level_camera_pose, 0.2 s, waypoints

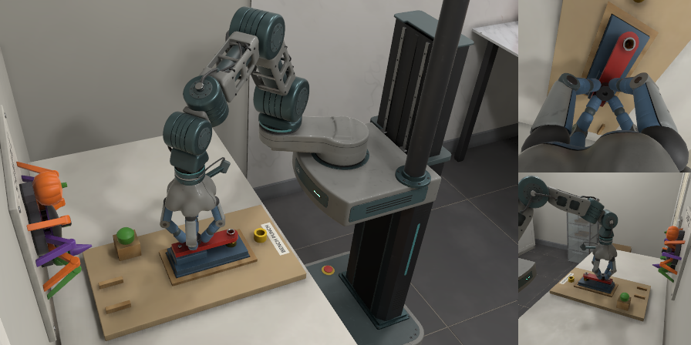R -114 843 885, 0 100 0, 6 0 -100, 26, tips 0 -22 157, 24 0 157, 0 23 157, -22 0 157. Base. Camera 939, 2 60 80, 100 -3 0
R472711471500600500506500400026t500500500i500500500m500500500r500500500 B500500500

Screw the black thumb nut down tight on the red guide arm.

R472710471500600501425501434011t500513494i481500490m500482491r519500490 B500500501
